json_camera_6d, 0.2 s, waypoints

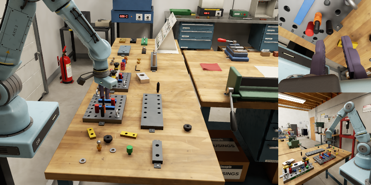R -157 6 1054, 0 89 46, 73 31 -60, 25. Base. Camera 600, 2 -89 -45
{"arm": {"position": [-0.157, 0.006, 1.054], "rotation": [0.678, -0.337, 0.653, 0.735, 0.314, -0.601], "gripper": 0.025}, "base": [0.000, 0.000, 0.000]}

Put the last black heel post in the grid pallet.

{"arm": {"position": [-0.122, -0.022, 1.083], "rotation": [0.678, -0.344, 0.650, 0.735, 0.314, -0.601], "gripper": 0.025}, "base": [0.000, 0.000, 0.000]}
